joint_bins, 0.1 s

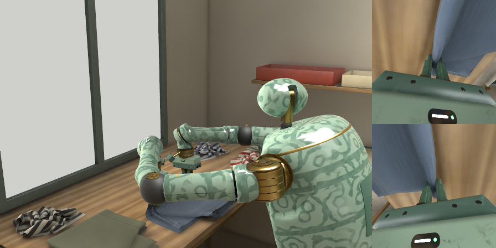R joints 103 14 -77 79 127 -125 18, 601 -45 43, -8 0 -100, 100 0 -8, 12. L joints 103 32 -78 88 130 -125 9, 605 167 44, -9 0 -100, -100 -1 9, 12. Torso joints 104. Base. Camera -232 1222 685, 54 -81 -25, -83 -55 -1

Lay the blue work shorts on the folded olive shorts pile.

132 131 128 136 130 128 133 15 132 131 127 135 130 128 133 14 128 128 128 128
